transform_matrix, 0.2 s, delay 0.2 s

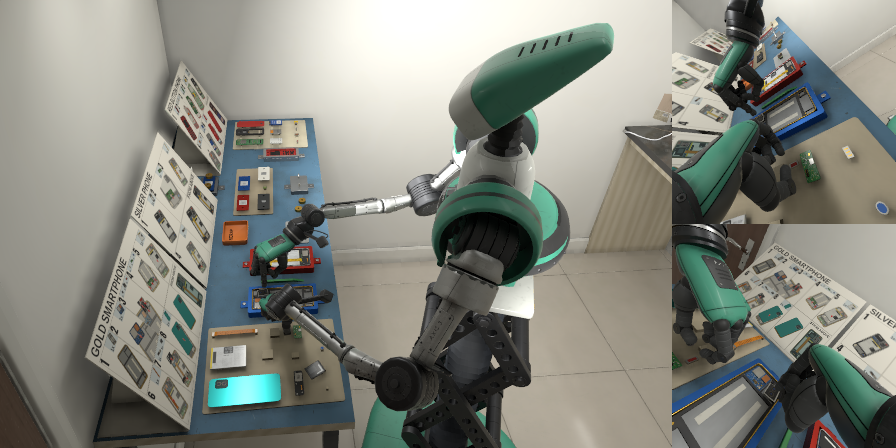R 533 44 903, 16 30 -94, 69 65 33, 0, tips 21 44 80, 18 48 125, 6 44 74, -10 40 66, -22 39 59. L 441 149 875, 0 0 -100, -51 86 0, 6, tips 17 -32 106, 18 -62 108, 6 -43 74, -10 -40 66, -21 -39 60. Base. Camera 88 1031 1941, 19 -76 -62, -97 -26 2
right matrix: -0.705 0.690 0.163 0.533 0.701 0.645 0.303 0.044 0.104 0.328 -0.939 0.903; gripper: 0.000; thumb: 0.021 0.044 0.080; index: 0.018 0.048 0.125; middle: 0.006 0.044 0.074; ring: -0.010 0.040 0.066; little: -0.022 0.039 0.059
left matrix: -0.862 -0.507 0.000 0.441 -0.507 0.862 -0.004 0.149 0.002 -0.003 -1.000 0.875; gripper: 0.006; thumb: 0.017 -0.032 0.106; index: 0.018 -0.062 0.108; middle: 0.006 -0.043 0.074; ring: -0.010 -0.040 0.066; little: -0.021 -0.039 0.060
base: 0.000 0.000 0.000

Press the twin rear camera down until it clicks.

right matrix: -0.702 0.691 0.170 0.535 0.705 0.641 0.304 0.044 0.101 0.333 -0.937 0.891; ring: -0.010 0.040 0.067
left matrix: -0.862 -0.507 0.000 0.440 -0.507 0.862 -0.003 0.148 0.002 -0.003 -1.000 0.876; thumb: 0.017 -0.032 0.105; index: 0.017 -0.063 0.108; middle: 0.005 -0.043 0.074; ring: -0.010 -0.041 0.066; little: -0.021 -0.039 0.059
